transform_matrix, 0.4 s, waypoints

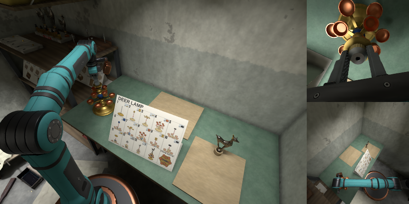R 616 165 245, 0 1 -100, 85 53 0, 32. Camera -76 -372 805, 72 16 -67, 24 -97 2
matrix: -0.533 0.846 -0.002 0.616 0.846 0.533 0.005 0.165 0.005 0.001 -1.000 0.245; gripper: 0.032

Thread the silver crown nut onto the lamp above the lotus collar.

matrix: 0.419 0.908 0.002 0.617 0.908 -0.419 0.004 0.165 0.004 0.000 -1.000 0.247; gripper: 0.021
